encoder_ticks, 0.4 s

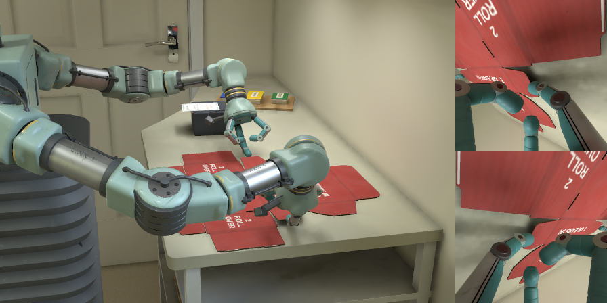R joints 66 35 -55 62 -112 96 88, 632 -198 28, 9 60 -79, 12 78 61, 12, tips 0 -4 148, 17 10 108, -16 9 108. L joints 64 32 -48 62 -120 101 86, 633 191 28, 9 -61 -79, -11 78 -62, 12, tips 0 4 149, 17 -9 108, -17 -10 108. Torso joints 338. Base. Camera 257 -1328 641, 19 91 -37, 98 -21 0
2804,2448,1417,2756,769,3137,3051,12,0,-4,148,17,10,108,-16,9,108,2773,2416,1506,2749,679,3196,3023,12,0,4,149,17,-9,108,-17,-10,108,338,0,0,2048

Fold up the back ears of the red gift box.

2834,2422,1423,2799,747,3157,3122,11,0,3,145,17,10,108,-17,10,109,2803,2387,1513,2790,650,3224,3092,12,0,-3,145,17,-9,108,-17,-10,108,339,0,0,2048
